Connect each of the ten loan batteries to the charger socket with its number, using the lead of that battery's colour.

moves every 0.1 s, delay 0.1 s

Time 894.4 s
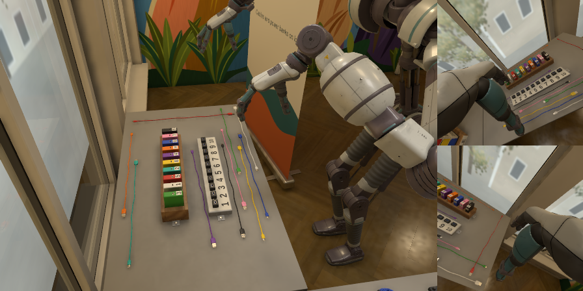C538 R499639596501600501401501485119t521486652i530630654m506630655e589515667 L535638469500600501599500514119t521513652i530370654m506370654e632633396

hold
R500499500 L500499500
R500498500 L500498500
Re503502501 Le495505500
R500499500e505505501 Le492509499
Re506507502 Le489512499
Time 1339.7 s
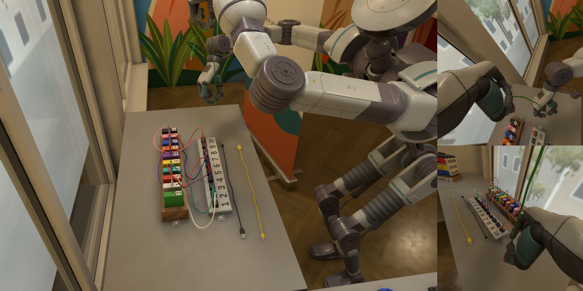C538 R495686563524593471430496429003t524541633i527574635m508555592e587646669 L485603554500600500581501441000t524451634i528435636m509445579e536600439

Rt500503500i500495500
Rt500503500i500495500
Rt500504500i500495500
Rt500504500
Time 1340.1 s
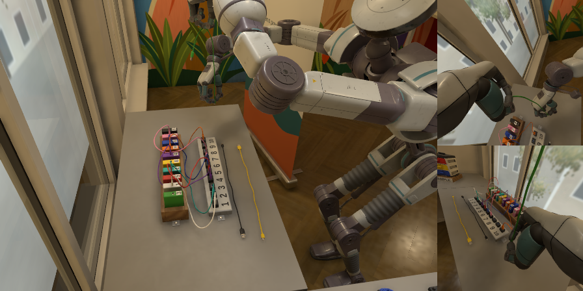C538 R495686563524593471430496429000t524544633i527568635m508555592e587646669 L485603554500600500581501441000t524451634i528435636m509445579e536600439

Rt501504498i501496498
Rt502512493i503488492m500500497
Rt503520487i504481486m500499496
Rt503523486i503478484
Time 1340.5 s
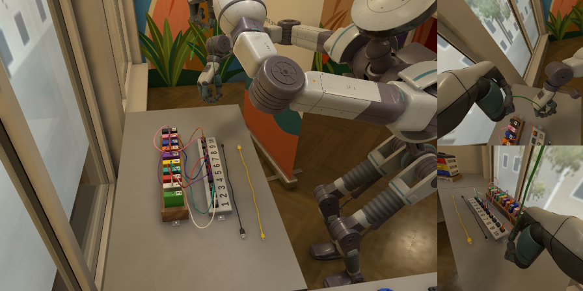C538 R495686563524593471430496429000t525546633i532566635m508555591e587646669 L485603554500600500581501441000t524451634i528435636m509445579e536600439

Ri500479486m500500496
Ri503478485m500500496
Rt505523486i504477484m500500496
Rt505524486m500500496
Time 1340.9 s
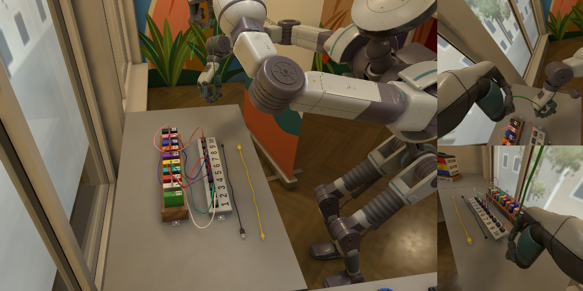C538 R495686563524593471430496429000t523546633i528566636m509554586e587646669 L485603554500600500581501441000t524451634i528435636m509445579e536600439

R500498501 L500501499
R498488509501502501500m500500496 L501508492503495498500
R495477517503504501500 L502516484507490497500
R494468523504506501500i505476483m500501497 L502522478510488496500
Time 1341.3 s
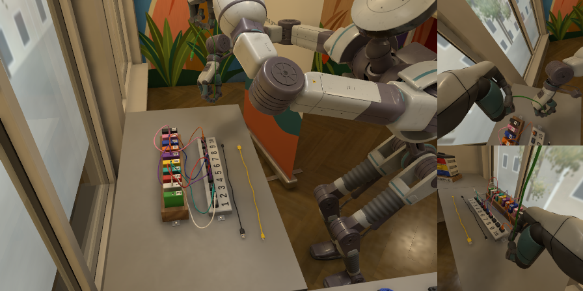C538 R495683566523593472428496430000t523547633i528567636m509554581e588644670 L486605552501600503583501445000t524451634i528435636m509445579e536604435

R493463524504507502500 L502524475511487496500
R493462524504508502500 L503526475511486495500
R493460523504508501500 L503526476510486495500e506528467
R493460521505508501500e500487502 L503526478510486496500e508527469
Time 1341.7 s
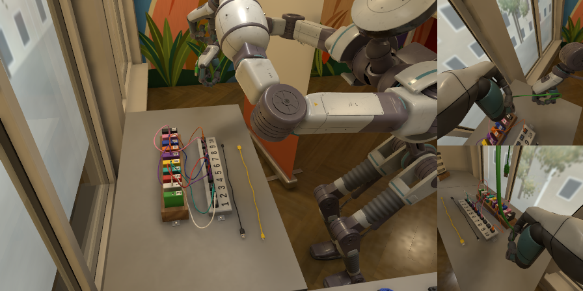C538 R491667576517595475421498438000t522546633i528566636m509555579e591638672 L487616542505598520593503463000t524451634i528435636m509445579e538617420

R493458518505508502500 L502526480511486496500e508528472
R493456515505508502500 L502526484513487496500
R494457513505508501500 L501527489513488496500
R494456509506509502500 L500528496514489497500
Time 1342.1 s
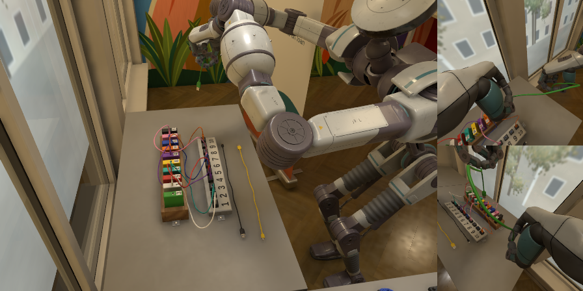C538 R488649583512597480414500448000t522546633i528566636m509555579e589634671 L488626536504592538598503482000t524451634i528435636m509445579e542631409

R495455506506509502500 L499528502515490498500
R496454502506509502500 L499528508516491498500
R496454499506509502500 L498526513516492499500e507540499
R496455495506509502500e470490485 L497526519517494500500e507540504
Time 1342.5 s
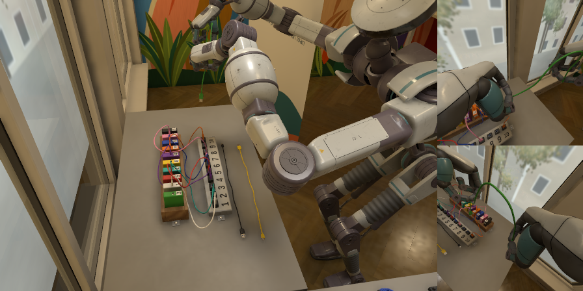C538 R486630586507599486408501460000t522546633i528566636m509555579e580632667 L487637538500582558600502497000t524451634i528435636m509445579e545648406

R496455492506508502500e467488482 L496526523517494500500
R497455488505508502500e464485478 L496526524518494500500
R498456485505509502500e465483477 L496526525518494501500
R499457483506508502500e467478476 L496525525518494501500
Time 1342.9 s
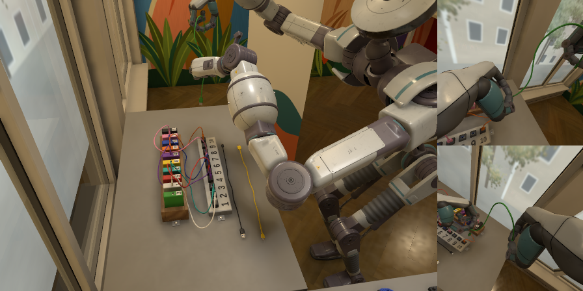C538 R484611583503600492404501472000t522546633i528566637m509555579e566626659 L485647548494565576600501507000t524451634i528435636m509445579e549667411

R499461482506507501500 L497525524517495501500
R499467484504506501500 L497522520515495501500
R499476486503505501500e483481485 L498518517511496501500
R500486493502503501500e494486493 L499510510507497501500
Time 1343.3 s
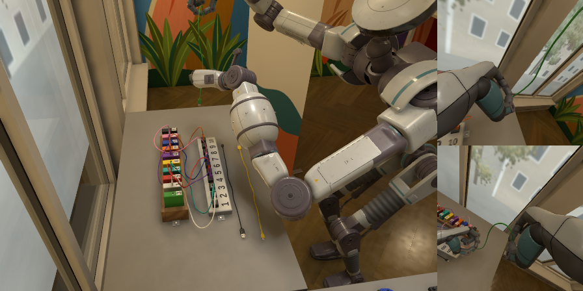C538 R484596576501600498402500483000t522546633i528566637m509555579e556617650 L484656558488546588599500514000t524451634i528435636m509445579e555685419

R501495498 L500503504
Li502510494
hold
hold
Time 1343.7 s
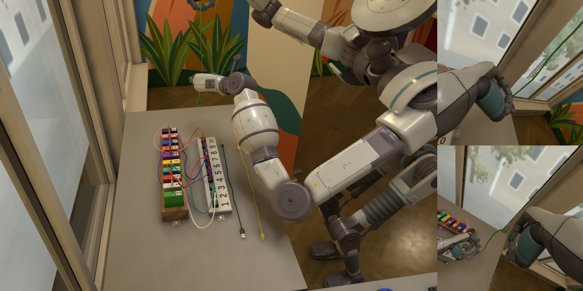C538 R484593575500600500401500484000t522546633i528566637m509555579e555616649 L484657560486542590599500516000t524451634i528435636m509445579e556688420

hold
hold
R499500500
hold
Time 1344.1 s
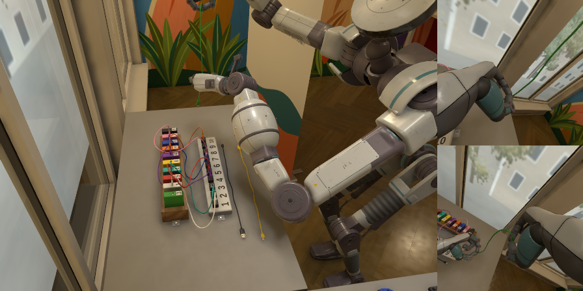C538 R484593575500600500401500484000t522546633i528566637m509555579e555616649 L483657560486542590599500516000t524451634i528435636m509445579e556688420

hold
hold
Li502509494
Lt501498497i501501497m500501505
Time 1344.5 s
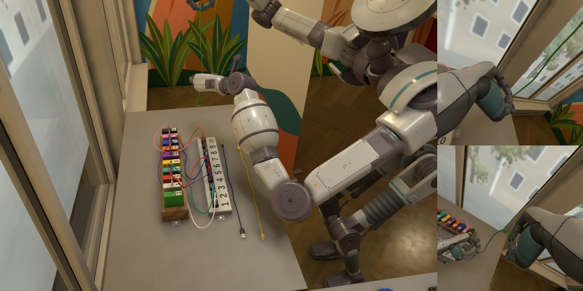C538 R483594575500600500401500484000t522546633i528566637m509555579e555616649 L483657560486542590599500516000t524451634i528435636m509445579e556688420

Lt500507499i499491499m500501511
Lt500512500i498486500m500499510
Lt500512501i498486501m500500508
Lm500500505
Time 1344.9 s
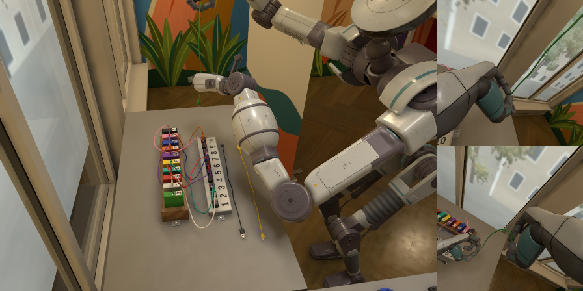C538 R483594575500600500401500484000t522546633i528566637m509555579e555616649 L483657560486542590599500516004t524459633i527425635m509445589e556688420

Li500498500
hold
hold
hold
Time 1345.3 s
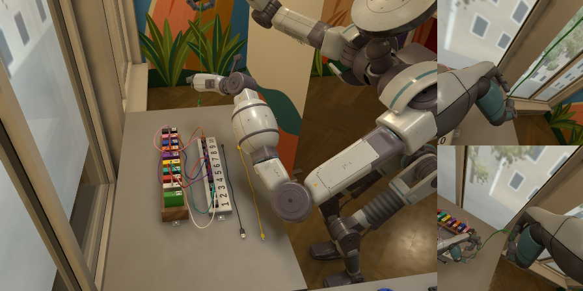C538 R483594575500600500401500484000t522546633i528566637m509555579e555616649 L483657560486542590599500516010t525464633i526420635m509446593e556688420

L501498495
L503491481
R501500499 L503489469497501500500e503485471
L502497466491502500500e499473467
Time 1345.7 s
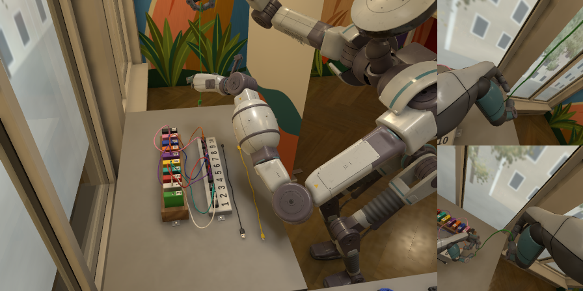C538 R483594575500600500401500484000t522546633i528566637m509555579e555616649 L484655555486543589599500516010t525464633i526421635m509446593e557686414

L500508473485504500500e496470472
L497518486482504499500e492472485
L495524496481504499500e488473497
L494526499480505500500e487475501
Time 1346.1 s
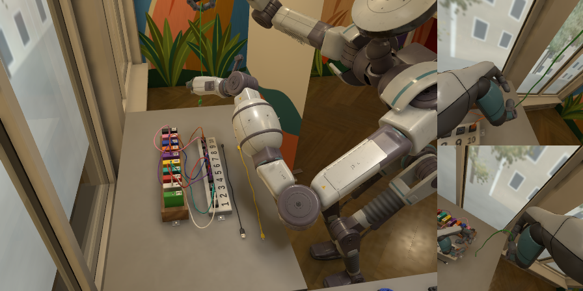C538 R484593574500600500401500484000t522546633i528566637m509555579e555616649 L484661545490561579599502511010t525464633i526421635m509446593e554674406

L494526498480505500500e487476505
L495526498481504500500e488477506
L496526499481504500500
L496526499481504499500
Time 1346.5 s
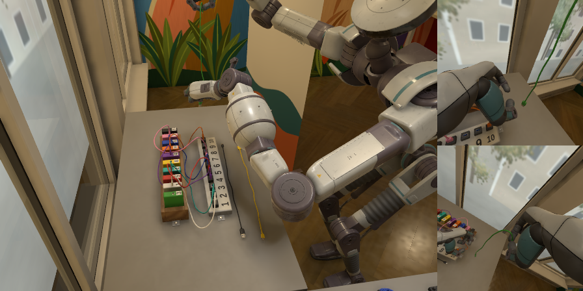C538 R484593574500600500401500484000t522546633i528566637m509555579e555616649 L482673544495580560600505503010t525464633i526421635m509446593e549665408

L495523499483503499500
L496519500487503500500
L498513500491502500500
L499506499495501500500
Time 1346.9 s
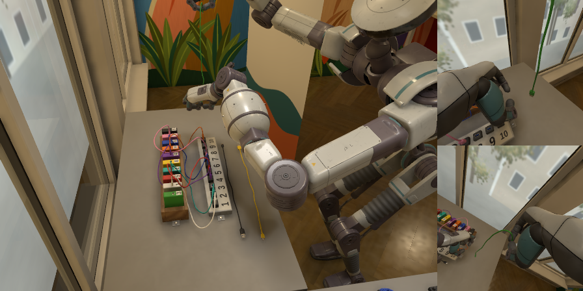C538 R484594575500600500401500484000t522546633i528566637m509555579e555616649 L480683543498591541600504497010t525464633i526421635m509446593e546661413

L500501499
hold
hold
hold
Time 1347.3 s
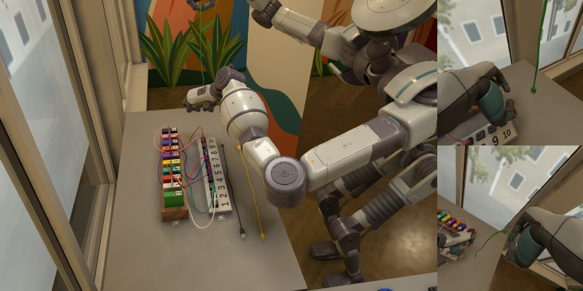C538 R484594575500600500401500484000t522546633i528566637m509555579e555616649 L480684542498592538600504497010t525464633i526421635m509446593e546660413

hold
hold
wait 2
L498500504500504500500
L497501507499508500500
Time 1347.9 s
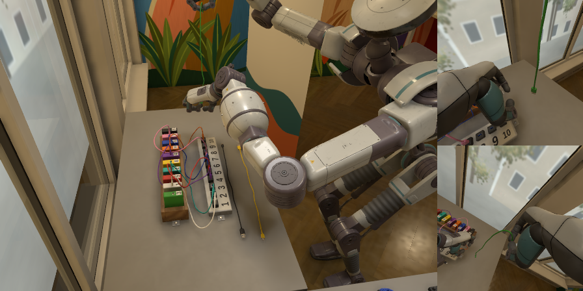C538 R484594575500600500401500484000t522546633i528566637m509555579e555616649 L480684543499592538600504494010t525464633i526421635m509446593e545660413

L496501510499511501500e497494502
L495501512500513501500e497493502
L494501513500516500500
L494501514499517500500
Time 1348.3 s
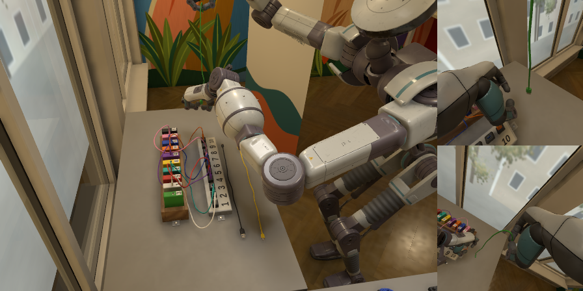C538 R484593575500600500401500484000t522546633i528566637m509555579e555616649 L478684548505593536597504475010t525464633i526421635m509446593e544658415

L493501515499517500500
L493501516500517501500
L494501515500517501500
L496501513500515500500
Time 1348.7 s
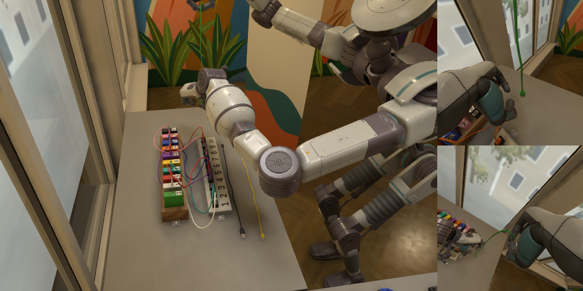C538 R484594575500600500401500484000t522546633i528566637m509555579e555616649 L476685554513594532587504452010t525464633i526421635m509446593e541656421

L501500515500511500500
L507501517500508500500e496498512
L510501515
L510501511
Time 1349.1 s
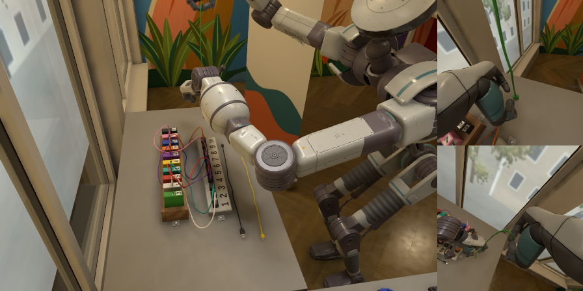C538 R484594575500600500401500484000t522546633i528566637m509555579e555616649 L478685560518594530581504441010t525464633i526421635m509446593e540655426

L507501506
hold
hold
hold
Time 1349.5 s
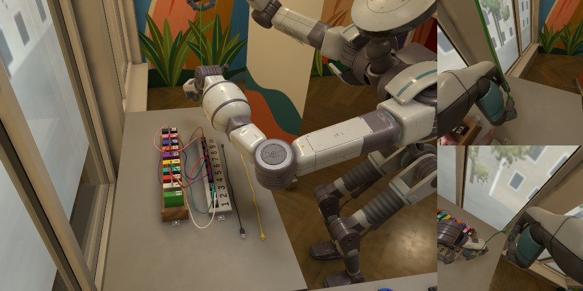C538 R484594575500600500401500484000t522546633i528566637m509555579e555616649 L480685562517594530581504441010t525464633i526421635m509446593e540656426

L501500501t500497500i500502500
L502499502t499494500i500505500
L502499501500501500500
L500500500t500496500i501505500
Lt500498500i500505500
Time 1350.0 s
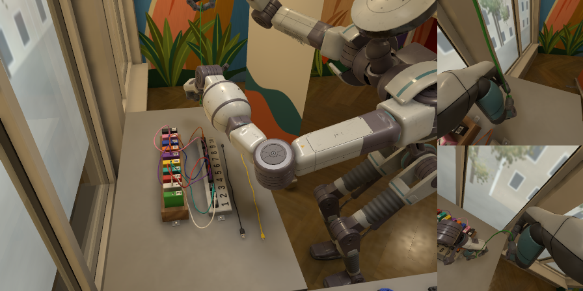C538 R484594575500600500401500484000t522546633i528566637m509555579e555616649 L481685562518594530580504441003t524458633i527425635m509446593e540656427

Lt500498500i500505500
Lt500497500i500505500
Lt500496500i501505500
Lt500500499i501505500
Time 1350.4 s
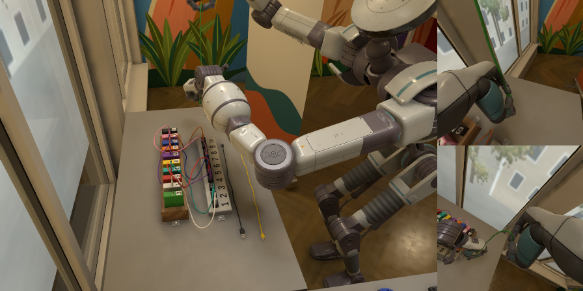C538 R484594575500600500401500484000t522546633i528566637m509555579e555616649 L480685562518594530580504441000t524456634i527430636m509446593e540656427

Lt501493495i501508495m500500498
Lt503484490i503515489m500501496
Lt504476486i505520485
Lt503477488m500500496
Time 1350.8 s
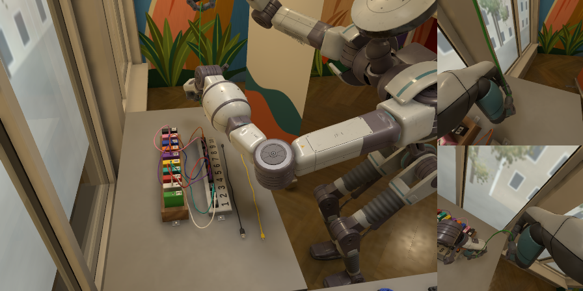C538 R484594575500600500401500484000t522546633i528566637m509555579e555616649 L480685562518594530580504441000t524455632i528433635m509446590e540656427

Lt503476487i504521485m500500496
Lm500500496
Lm500500496
hold
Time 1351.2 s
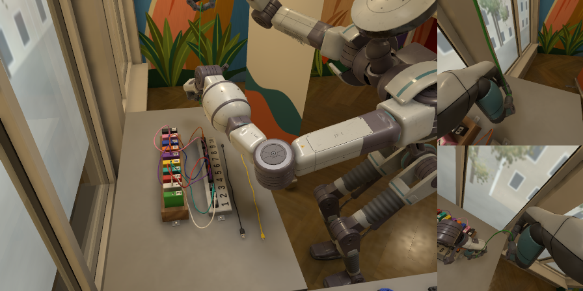C538 R484594575500600500401500484000t522546633i528566637m509555579e555616649 L480685562518594530580504441000t524454633i528432636m509446585e540656427

Lm500500496
R499501499 L501497499500499500500
R496505491498501500500 L502485491500495500500m500500497
R493511481497502500500 L503472481500491500500t504477487m500499498
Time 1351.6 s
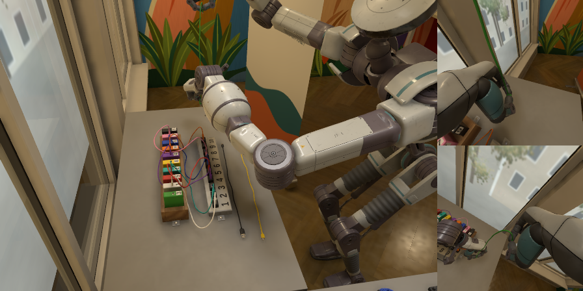C538 R483594574500600499401500484000t522546633i528566637m509555579e555616649 L481684562517594531581504442000t524454633i528432636m509446581e540655425

R491516472496502501500 L504465469501488501500e505482471
R489518468495502501500 L506465460501486501500e508481464
R488520467494502501500 L507472452500486500500e512486460
R489523467494502500500 L508481448500487499500e516491457
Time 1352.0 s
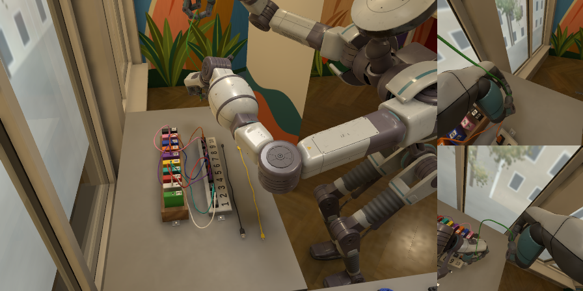C538 R479601562499600493401498487000t522546633i528566637m509555579e550620645 L483670548510593534591506458000t524454633i528432636m509445579e543648411

R489525469494502500500 L507489445500488499500e520496456
R488525469494502501500 L508496444500489499500e523499456
R489526470494502501500 L508500443500490500500e526501456
R489527470494502501500 L508501443500490500500e528500457
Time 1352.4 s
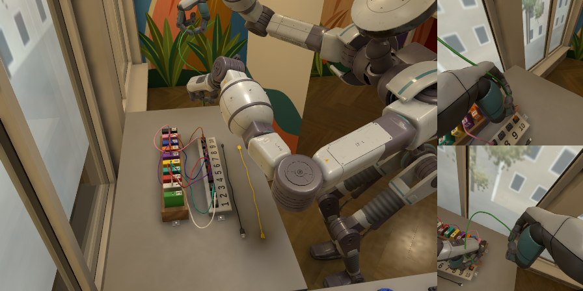C538 R474611548498599484400497491000t522546633i528566637m509555579e546626641 L486666525504593536597506475000t524454633i528432636m509445579e553648392

R490528471495502500500 L508500444500490500500e530499459
R490529472495502500500 L508500444499490499500e531499461
R490530473495502501500 L508501443499490499500e533499462
R490532474495502501500 L508502443500490499500e535498463
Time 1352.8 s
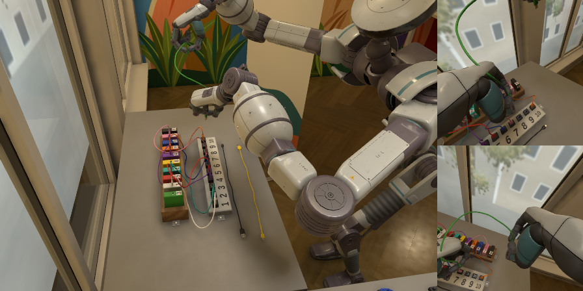C538 R470623536498597477400496494000t522546633i528566637m509555579e542633636 L489666501498593537599506490000t524454633i528432636m509445579e567648375

R491533475495502501500 L508502444500490500500e537497464
R492533475495502501500 L508504445500489500500e538498467
R492534477496502500500 L508511446500489500500e539500470
R492535478496502500500 L507521449500488499500
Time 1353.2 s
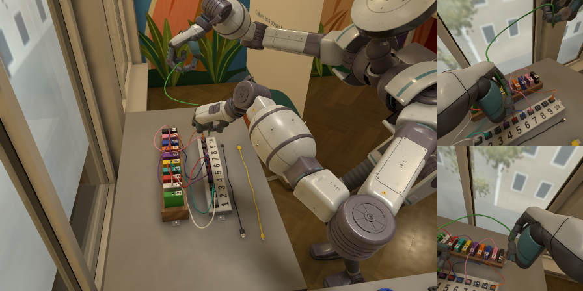C538 R466637525496595471400495497000t522546633i528566637m509555579e540641632 L492667477492593537600506506000t524454633i528432636m509445579e584647360

R492535478496501501500 L506533457500488499500
R492534479496501501500e499518494 L504542466500489500500
R492532482496502500500 L504547475499490500500
R494528484497502500500 L503546481499491500500
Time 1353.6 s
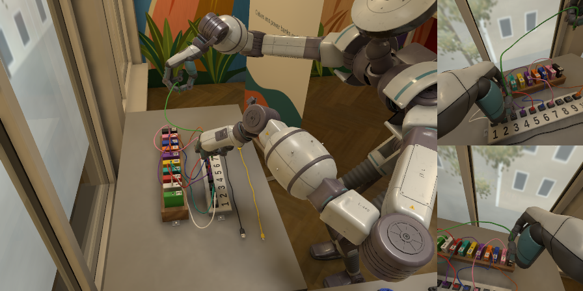C538 R463652515495594466400495500000t522546633i528566637m509555579e539649629 L495682460487593535597506522000t524454633i528432636m509445579e597653353

R496522487497501501500 L502539487500493500500e512514498
R496516491 L501530491500495500500e508510499
R498509496 L501516496e504504499
hold
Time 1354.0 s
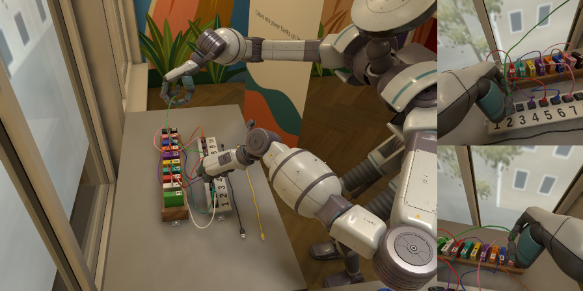C538 R461660510494593463400494501000t522546633i528566637m509555579e539653627 L495697454484593534595505531000t524454633i528432636m509445579e601658352

hold
hold
hold
hold
L500501503500499500500
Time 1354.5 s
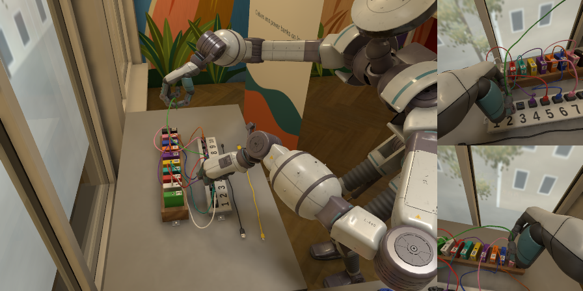C538 R461660510494593462400494501000t522546633i528566637m509555579e539653627 L495698454484593534595506531000t524454633i528432636m509445579e601658352

L499503508
R500500500 L498505512
L497506513t504478487i505522483m500499499
L497507511
